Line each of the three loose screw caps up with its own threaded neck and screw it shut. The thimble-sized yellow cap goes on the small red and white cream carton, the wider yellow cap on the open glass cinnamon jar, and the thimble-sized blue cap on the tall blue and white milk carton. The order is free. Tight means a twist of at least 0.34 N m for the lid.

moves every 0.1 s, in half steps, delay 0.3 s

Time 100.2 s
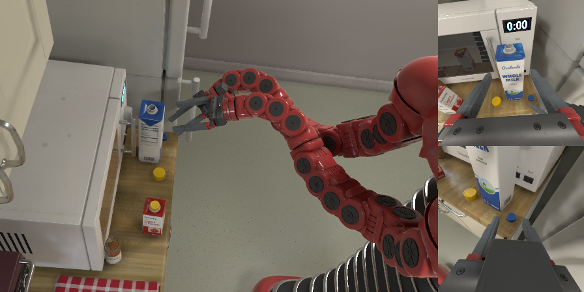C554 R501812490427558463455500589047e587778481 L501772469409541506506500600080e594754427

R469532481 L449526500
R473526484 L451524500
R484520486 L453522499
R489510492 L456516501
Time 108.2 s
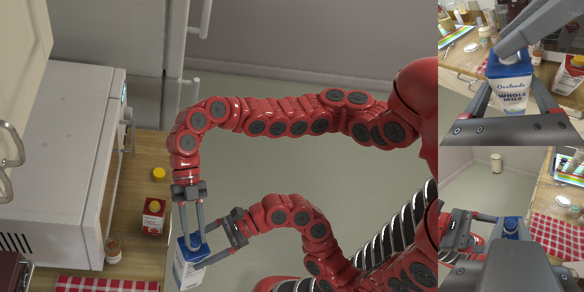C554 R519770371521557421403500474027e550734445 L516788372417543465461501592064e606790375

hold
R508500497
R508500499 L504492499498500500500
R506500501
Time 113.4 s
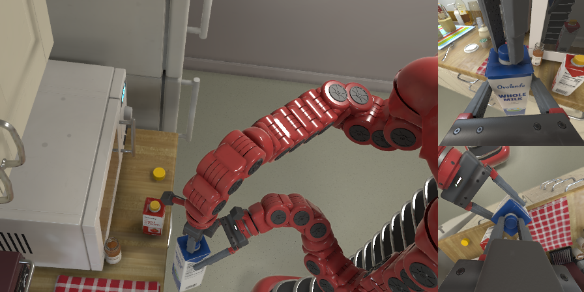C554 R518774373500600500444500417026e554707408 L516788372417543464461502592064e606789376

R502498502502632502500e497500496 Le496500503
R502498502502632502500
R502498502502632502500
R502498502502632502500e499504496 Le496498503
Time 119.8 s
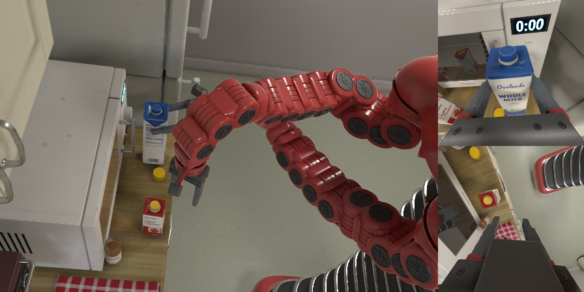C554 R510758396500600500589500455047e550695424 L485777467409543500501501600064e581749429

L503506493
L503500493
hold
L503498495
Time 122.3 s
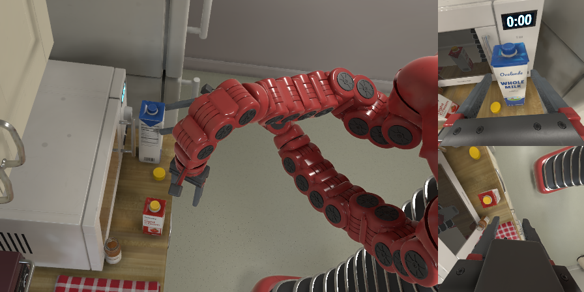C554 R510758395500600500589500455047e550695423 L494776469410543505506501600080e588755427

R498502502502498502512 L517538392501490518494
R495512509502494502500e497518505 L510538381500494512494
R486528525503484506500e498528510 L506538373497498505500
R476546542503474508500e497546523 L504538370
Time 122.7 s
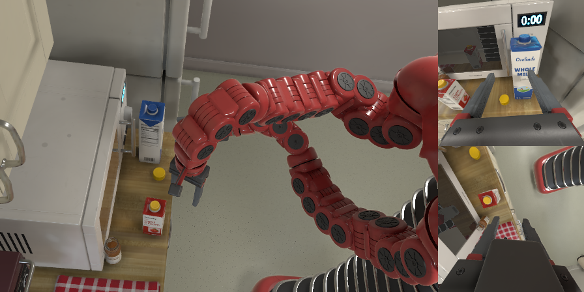C554 R510758395500600500589500455047e550695424 L504778458406533501501499600068e597770419

R466558556506466509500e501548530 L504538370494500501500
R463566562506462511500 L502538370494498501500
R460568567508460511500 L504538370494498501500
R460570569508460513500 L502538368494498501500
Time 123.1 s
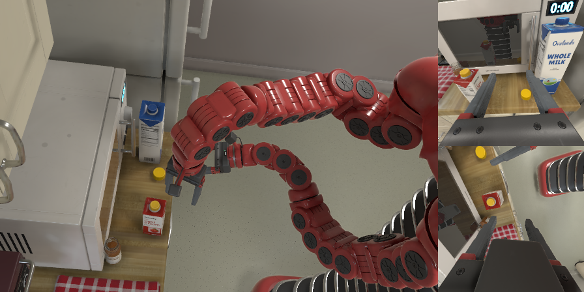C554 R508762399497600501593503463059e550700425 L505785437404529500500499600062e598784399

R466560556508462511500e503568522 L502532384494500501500e504524424
R478542540507472509500e507592503 L501524415e509518428
R490528526505482507500e509598482 L502514447498500500500
R496524527505490505500e508580474 L502512459
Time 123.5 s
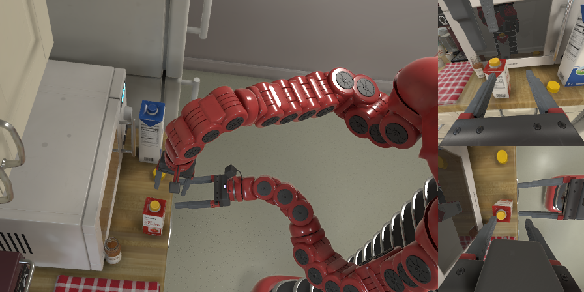C554 R500775411491600504599509487059e550707431 L506792414404528499500503600062e600792378

R496520525505492503500e508558476 L503508465
R497520523505492503500e507546479 L501506465498500500500
R497520521505490503500e507538483 L503508465
R496522525507488505500e510542476 L498512460
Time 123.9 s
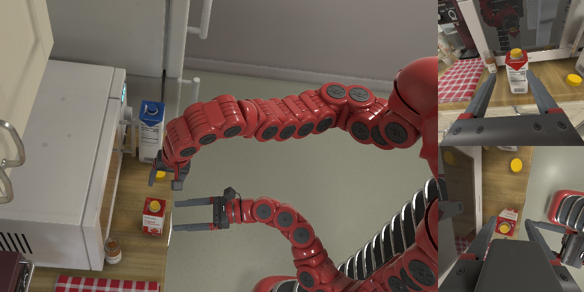C554 R497782418486599505599514501059e552722431 L506797402404529499500505600062e602795367

R498534541511482508500e518560463 L486518450
R500548553514478510500e529574453 L474524439
R505558568518474511500e533580452 L454526440502500502500
R504568578522472513500e532584457 L429530448505500503500
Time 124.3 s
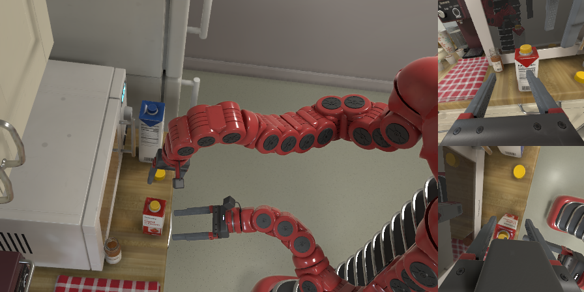C554 R496786422483598507598516508059e554729427 L506798396404529499501505600062e603796361

R507574586524470512500e529594463 L411530463507500505500
R506572588526470512500e525596478 L407532472509500503500e464504502
R504556576524474510500e523580492 L424524482507500503500e449500510
R502540554520480509500 L444514491506500501500
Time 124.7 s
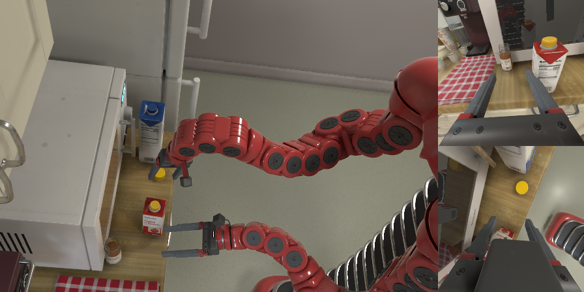C554 R496796433475596512595521524059e560743419 L498803385404528499500505600062e600797355

R501520532515478504500 L469508497
R502510512516468498500
R501500504519452491500
R500498500524440486500
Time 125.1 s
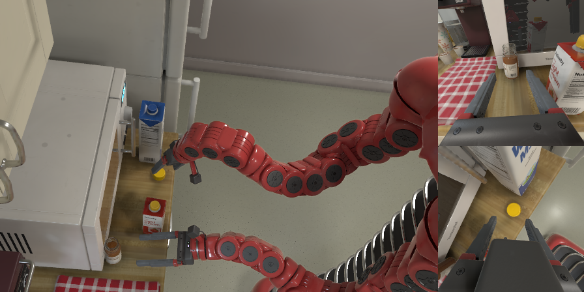C554 R496807447467592520588522542059e564757417 L483809381403526500500501600062e592797356

R500496500524436486500
R502496500522442486500
R502496500515460492500 L502498500
R502496500509480494500
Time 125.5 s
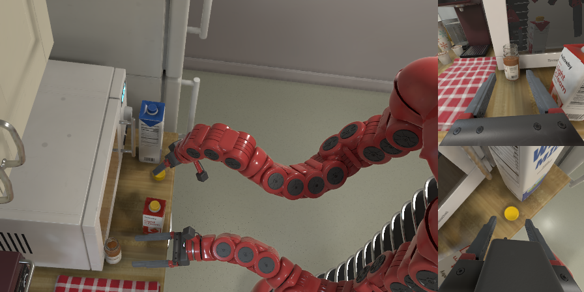C554 R496809448465591521574513566059e565759417 L481809381404526500500500600062e590797356

hold
R502498498500498500500
hold
hold
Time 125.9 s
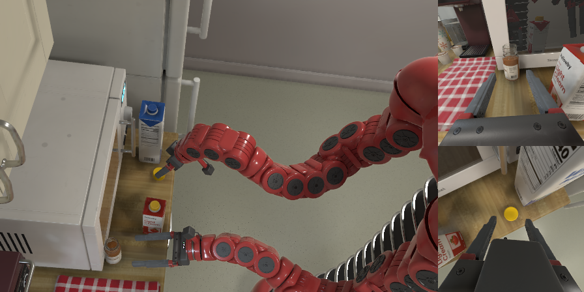C554 R496809449465591522553500585059e565759417 L481809381404526500500500600062e590797356

L502498500500500502500
hold
R500500502 L500498500
R497510505 L490500502
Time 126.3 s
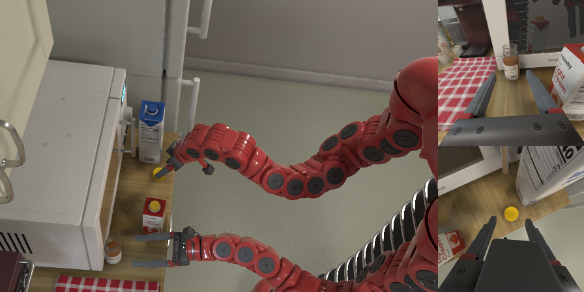C554 R496809448465591521553500585059e565759417 L481809381404526500500500600062e590797356

R493522507 L476506502
R487538510 L458512503
R484546513 L448514502
R485546510 L441514499
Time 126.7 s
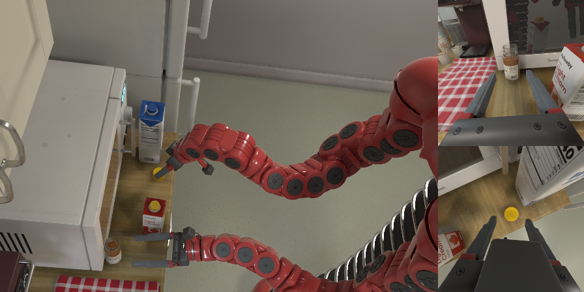C554 R496810449465591521553500585059e565760417 L480809381403526500500500600062e590797356

R489538508 L445510500
R493526505 L457512497
R497516505 L472504500
L488502500
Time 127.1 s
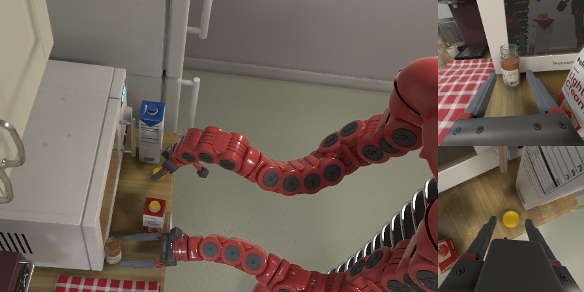C554 R493818450466592521553500585059e564763422 L471812382403525500500500600062e583796360

hold
L500496498500500498460
R502498498 L502498498500500500460
L500498498500500500460
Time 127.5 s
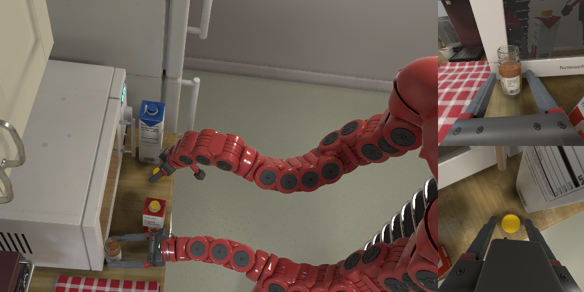C554 R492822452465591521553500585059e563765424 L465814382403525500500500600062e577794362

L502498500500500500460
L502496500500500500460
L502496500500500500490
L502496500500500500490
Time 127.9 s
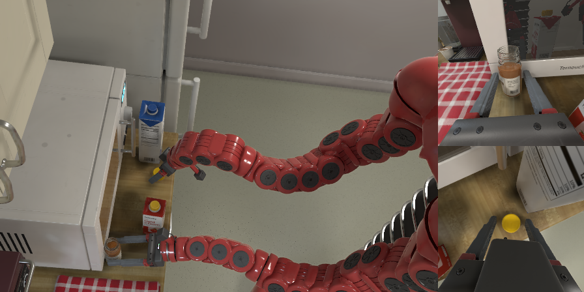C554 R492822451465591521553500585059e563765424 L465814382403526500500500600051e577794362

R504498499500500500460 L502496498500500500490
R504498499500500500460
R502498500500500500460
R502496500500500500460 L502496500
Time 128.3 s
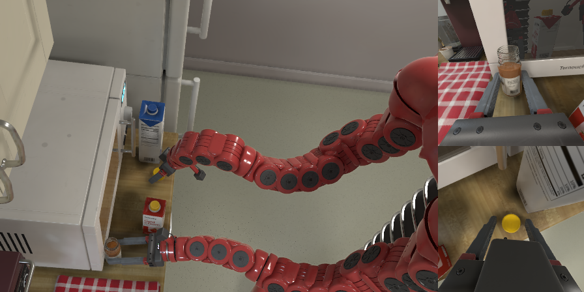C554 R492822451465591521553500585059e563765424 L464814382403526500500500600042e577793362

R502496500500500500461
hold
hold
R502498500
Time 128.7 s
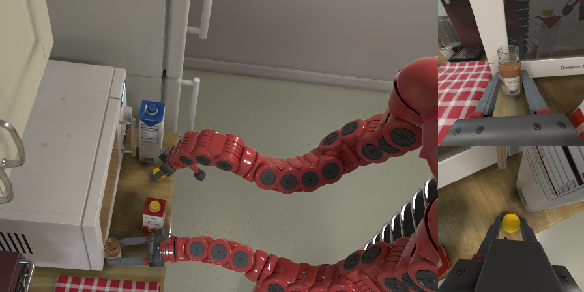C554 R492822451466591521553500585038e563765424 L464814381403526500500500600042e577793362

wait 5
L502496502
hold
hold
hold
R502490498 L504492499
R502482498 L506486499
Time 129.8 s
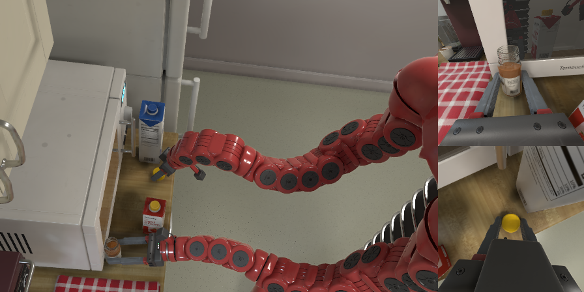C554 R492822451466591521553500585038e563765424 L464814382403526500500500600042e577793362

R502464490498496498500 L512476498
R504448477495492495500 L520468499500502502500
R504432461489486492500 L537458502500506502500
R504422447484480488500 L553454504500512500500
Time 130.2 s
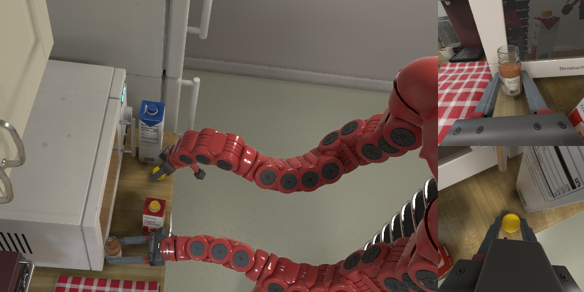C554 R492820451465591521553500585038e563765424 L465813382404526500500500600042e577793362

R505416439480476487500e472422529 L570444505500516502500
R504410433479472485500 L582444507500520502500e548496430
R506410432478472487500 L590446508500522502500e549492425
R507412430476472488500 L593448512500524500500e546484422
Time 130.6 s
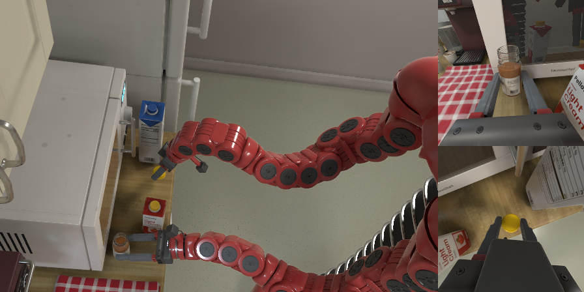C554 R492809444469594511544504590038e561757423 L472806382404526504505500600042e581793357

R506414432476472490500 L587450511500524500500e539478427
R505418441478474491500 L576458508500520500500
R505436453481478493500 L556468507500516502500
R505454467487482496500e483454549 L539478504500510502500
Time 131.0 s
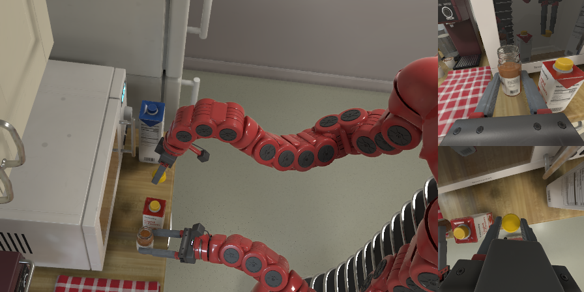C554 R492793431476597494529513595038e556743429 L488796384405526517518500598042e590791344

R503474481496470501500e494454554 L520486501
R503488493505452507500e504460548 L508492501500502500500
R506496501510426515500 L502496500
R504498501515410520500
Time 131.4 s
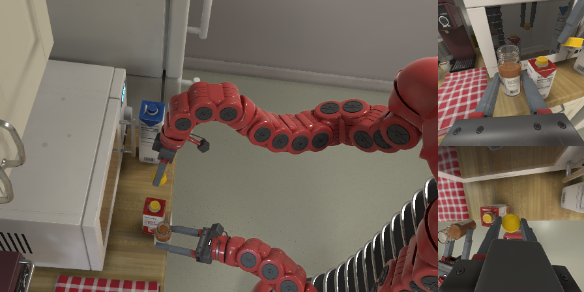C554 R492783423481597482517521596038e552733437 L497791385407526526527500596042e596788335

R504498501518400522500
R502498500520400521500
R502498500517410518500
R502496500514426514500 L502498498
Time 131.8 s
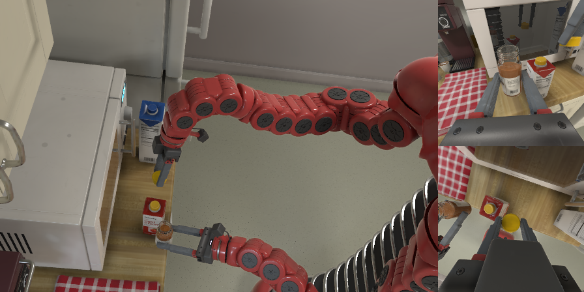C554 R493782423482596481470513595038e553727445 L498791385407526527527500596042e596787334

R504492487507450509500
R508488472501470506500
R512480448496478503500
R516470425492474501500
